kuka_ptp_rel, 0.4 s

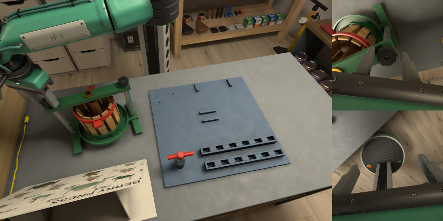R joints 95 42 -81 131 -79 97 -90, 402 -137 330, 0 0 -100, 0 -100 0, 110. L joints 90 4 -94 59 92 -87 -123, 705 -32 232, -1 0 -100, 5 -100 0, 46. Torso joints 753. Base. Camera 922 426 684, -53 -18 -83, -30 95 -2

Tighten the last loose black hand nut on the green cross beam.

R: PTP_REL {A1 -0.14, A2 0.03, A3 -0.11, A4 0.03, A5 -0.21, A6 -0.09, A7 -0.03}
L: PTP_REL {A1 -0.09, A2 0.02, A3 -0.07, A4 -0.04, A5 0.11, A6 0.09, A7 49.61}
SET_torso({t1 1.4})
